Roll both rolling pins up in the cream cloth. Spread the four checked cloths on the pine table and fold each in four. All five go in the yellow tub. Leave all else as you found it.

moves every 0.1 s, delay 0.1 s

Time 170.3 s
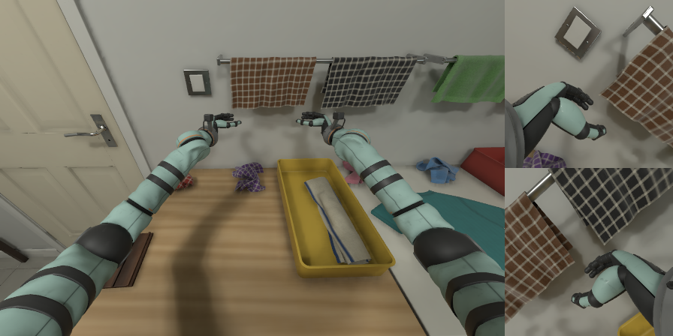C538 R542566403416504554554500584042t513512604i518567606m504567605e587584290 L484568403585504553553500415043t513488605i518433606m503433606e426587296 E500530

R496497507501504503500 L505496505502497497500
L501497500
R499497498
hold
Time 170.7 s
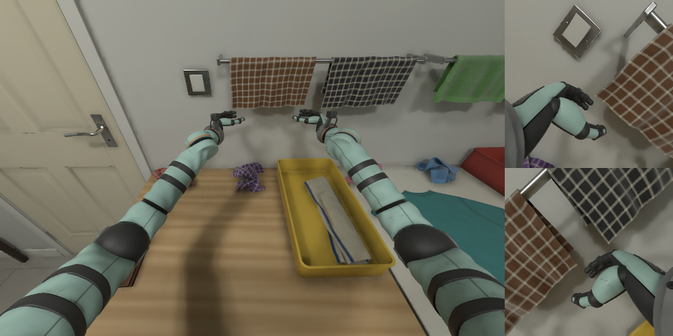C538 R541566406418500558558500582042t513512604i518567606m504567605e580586292 L486567406583500556556500417043t513488605i518433606m503433606e434587297 E500530

hold
hold
L499498498
R498498498 L498498498
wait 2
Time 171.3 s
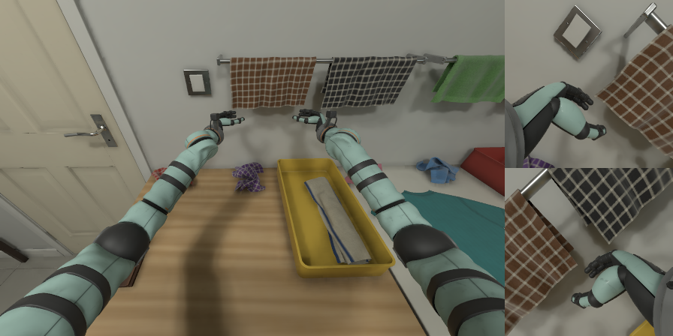C538 R540566406419500558558500581042t513512604i518567606m504567605e579586293 L486567406583500556556500417043t513488605i518433606m503433606e434587297 E500530

hold
R499496498 L500495499i500501500
R499492498i500499500 L500492499m500501500
R498488498m500499500 L500489499
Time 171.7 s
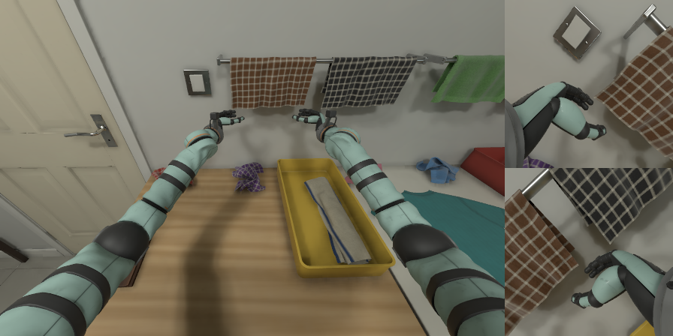C538 R540565406419500558558500581042t513512604i518567606m504567605e579586293 L485566406583500556556500417043t513488605i518433606m503433606e434587297 E500530

R498486498t500501500 L500487499t500499500
R498486498 L500486499
R499485499 L500486499i500501500m500501500
R499485499 L500486499
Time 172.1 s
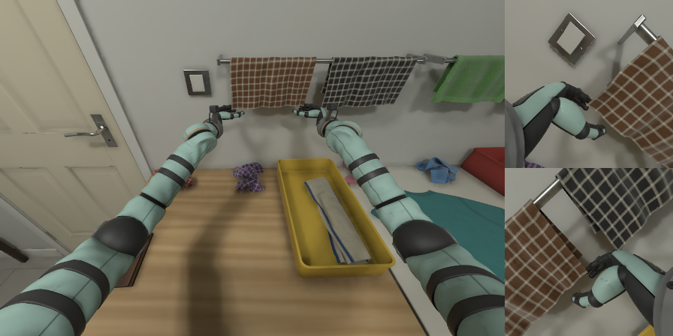C538 R540560407418500558558500582041t513512604i518566606m504566605e579584294 L486561406583500556556500417041t513488605i518434606m503434606e434584298 E500530

R498486499 L500486499e499489504
R498489499 L499489499e499490504
R499491498 L499491499e501493503
R499494498 Le502496502
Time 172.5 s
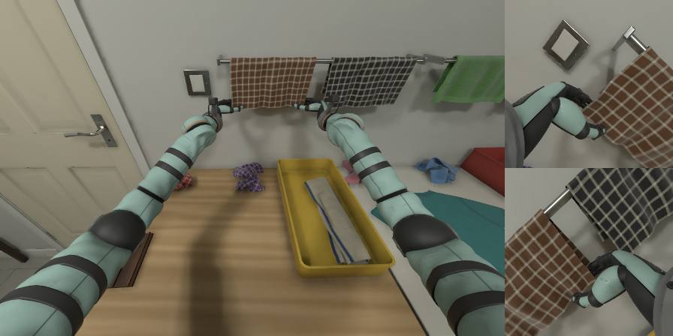C538 R539555407419500558558500581041t513512604i518566606m504566605e578581295 L486557407583500556556500417040t513487605i518434606m503434606e433581299 E500530

hold
hold
hold
hold
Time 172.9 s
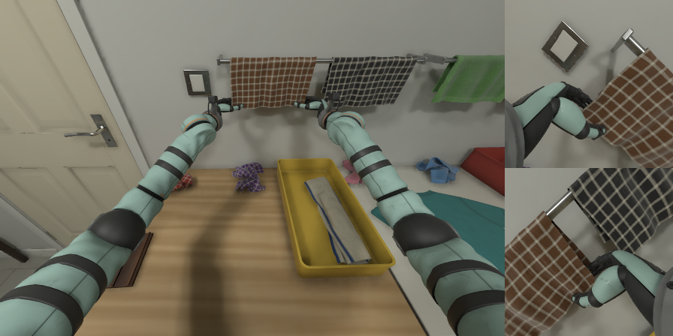C538 R539554407419500558558500581041t513512604i518566606m504566605e578580295 L486556407583500556556500417040t513487605i518434606m503434606e433581299 E500530

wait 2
Rt500503500i500497500m500497500 Lt500497500i500504500m500504500
Rt500505500i500494500m500495500 Lt500495500i500506500m500506500
Rm500495500 Li500506500
Rt500504500i500494500m500495500 Lt500496500i500507500m500506500
Rt500504500i500494500m500495500 Lt499496500i500507500m500506500
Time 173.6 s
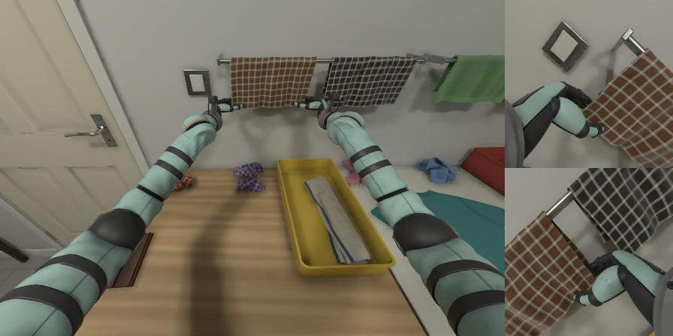C538 R539554407419500558558500581033t513516605i517561606m504562605e578580295 L486556407583500556556500417032t513484605i518439606m503439606e434581299 E500530

Rt500504500i500494500m500495500 Lt499496500i500507500m500506500
Rt500504500i500494500m500495500 Lt500495500i500507500m500506500
Rt500504500i500494500m500495500 Lt500495500i500507500m500506500
Rt500505500i500494500m500495500 Lt500495500i500507500m500506500
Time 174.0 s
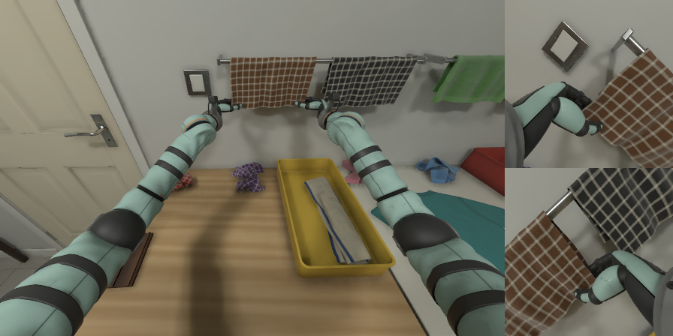C538 R539554407419500558558500581022t513520605i517554606m504556605e578580295 L486556407583500556556500417020t513479605i518447606m503446606e434581299 E500530

Rt499505500i500494500m500495500 Lt500495500i500507500m500506500
Rt499505500i500494500m500495500 Lt500495500i500507499m500506499
Rt500505500i500493500m500495500 Lt500494500m500506499
Rt500505500i500493499m500495500 Lt500494500m500505500
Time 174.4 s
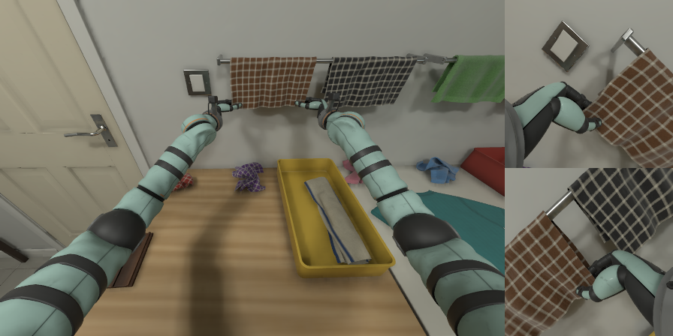C538 R539554407419500558558500581011t513526605i518548606m504550605e578580295 L486556407583500556556500417007t513474605i518455606m503453606e434581299 E500530

Rt500505500i500493498m500494500 Lt500494500i500502500m500504500
Rt500505500i500494498m500494500 Lt500494500i500504499m500505500
Rt500506500m500494500 Lt500493500m500505500
Rt500507499m500494499 Lt500492499
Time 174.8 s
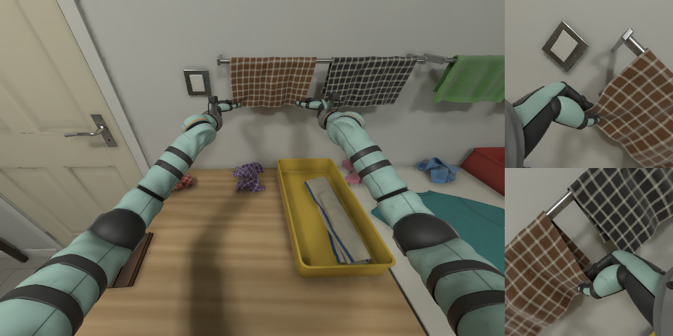C538 R539554407419500558558500581000t513530605i518541605m504544606e578580295 L486556407583500556556500417000t513469605i518458606m503459606e434581299 E500530

Rt500508499 Lt500491497i499505498m501503498
Ri500499500m500499499 Lt502482493i498512495m501506496
Rt501514495i499493497m500497498 Lt503474488i497518491m501509494
Rt502522491i498486494m501493496 Lt503471486i497519490m501510494
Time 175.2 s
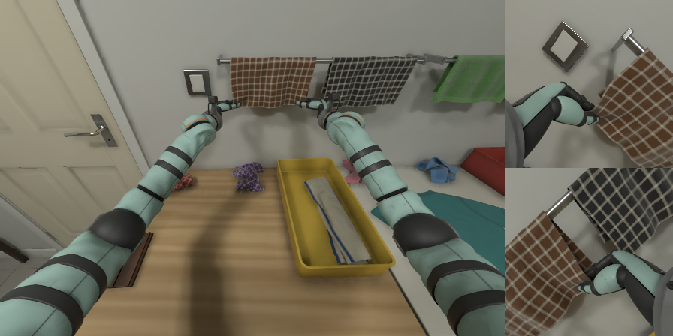C538 R539554407419500558558500581000t512532606i518542606m504540606e578580295 L486556407583500556556500417000t513468606i518458605m503460606e434581299 E500530

Rt503528486i497482491m501490495
hold
hold
Rt504527487
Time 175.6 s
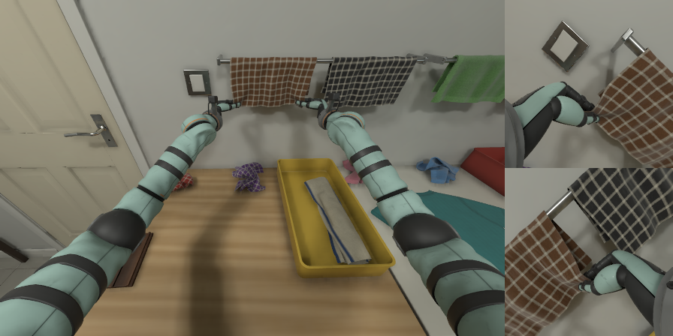C538 R539554407419500558558500581000t512534605i518540605m504539605e578580295 L486556407583500556556500417000t513467605i518458605m504462605e434581299 E500530

hold
hold
hold
hold
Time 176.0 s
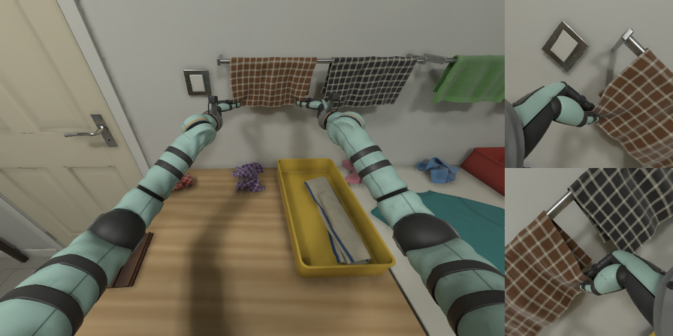C538 R539554407419500558558500581000t511534605i518539605m503538605e578580295 L486556407583500556556500417000t513467605i518458605m504462605e434581299 E500530

hold
hold
hold
R499496494500499500500 L499496494
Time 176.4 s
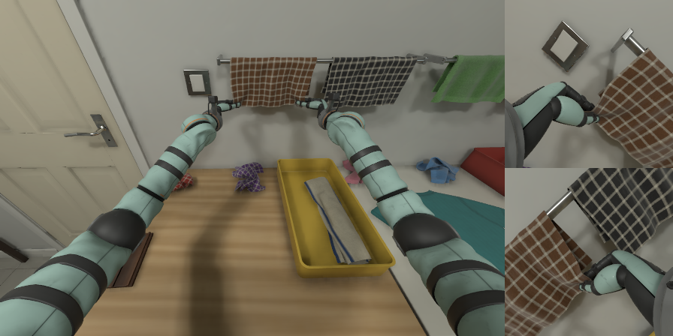C538 R539554407419500558558500581000t511534605i518539605m503538605e578580295 L486556407583500556556500417000t513467605i518458605m504462605e434581299 E500530

R499494490500498499500 L499493490500501501500
R500493486500498498500 L500491486499502501500
R500491483499497498500 L500490483499503501500
R500491481499496498500 L499489482499504502500
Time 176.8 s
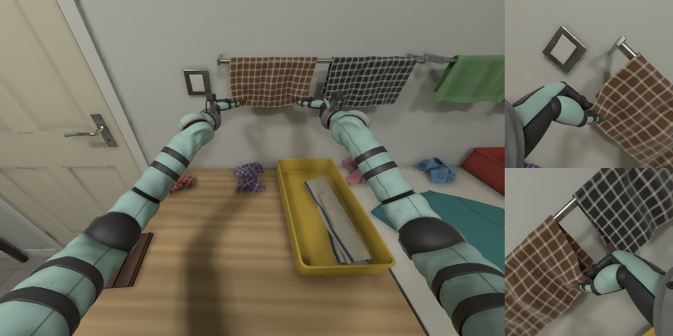C538 R539553403417502556556500583000t511534605i518539605m503538605e581581294 L486554403584502555555500416000t513467605i518458605m504462605e431582298 E500530

R500490481499496499500 L499489482499504502500t503472487e483496499
R500490481499496498500 L499489481499504502500
R500490480499496498500 L499488480499505502500
R499488479499495498500 L499487480499505503500
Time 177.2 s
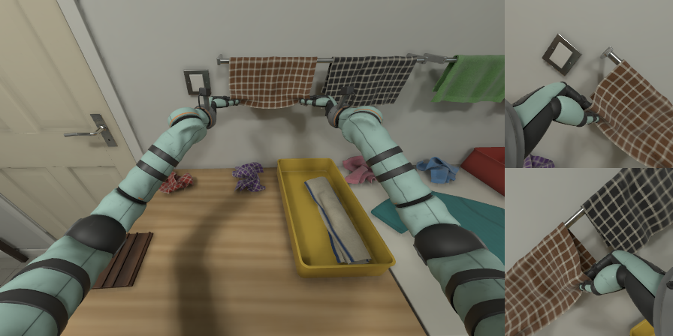C538 R540549395414505551551500586000t511534605i518539605m503538605e587582291 L485549395587505550550500413000t513467605i518458605m504462605e424582298 E500530

R499487479498495497500 L499487480499505503500
R500487479498495497500 L499486479499505502500
R500486478499495497500 L499486479499505502500
R500487478499495497500 L499486479498505503500
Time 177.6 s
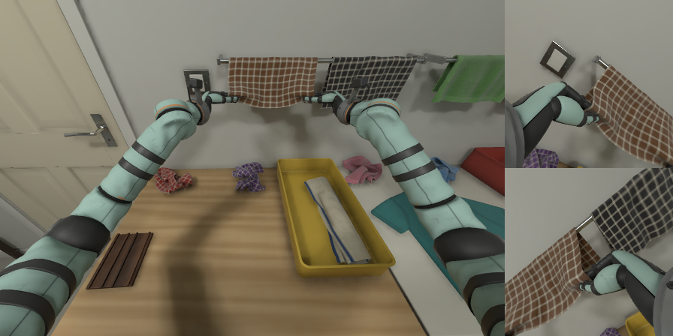C538 R539544386411510545545500589000t511534605i518539605m503538605e593580288 L485544386590509543544500410000t513466605i518458606m504462605e417580297 E500530

R500487477499495497500 L499486478498505503500
R500488477499495497500 L499488477499505503500
R499489476498495497500 L499489477499505504500
R499491475498494496500 L499491476498505504500
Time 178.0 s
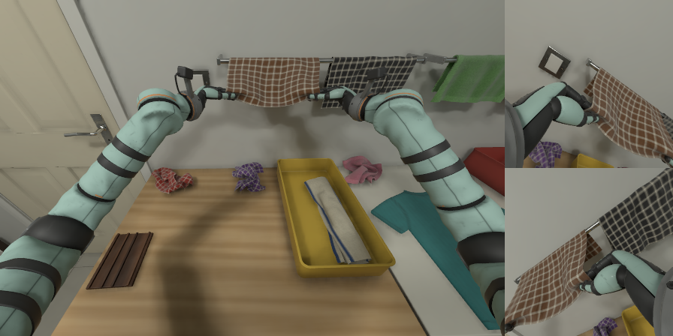C538 R539540377409514539539500592000t511534605i518539605m503539605e600577285 L485540378592514537538500407000t513466605i518458606m504462605e411577296 E500530

R500492474499494495500 L499493474498506504500
R500493470499494495500 L499494471499506505500e482489494
R499494467498494494500 L498494467499506507500e481487493
R499494465498493493500 L498493465498507507500
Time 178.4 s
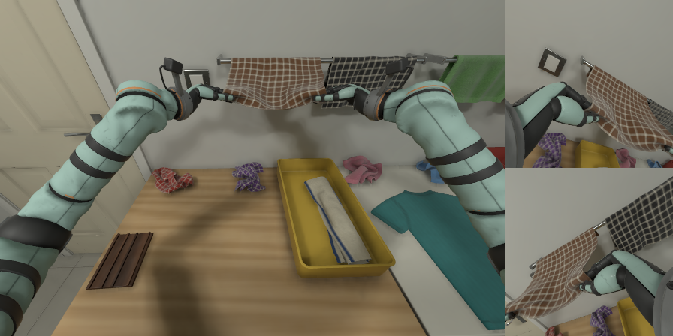C538 R539537364407522530531500595000t511534605i518539605m503539605e607573281 L484537364593522529529500404000t513466605i518458605m504462605e404573293 E500530

R499495465498493492500 L499494465498507507500
R499495469498493492500 L499495468498507508500
R498495473498493492500 L498495473498507508500
R498496479498494492500 L497495480498506508500
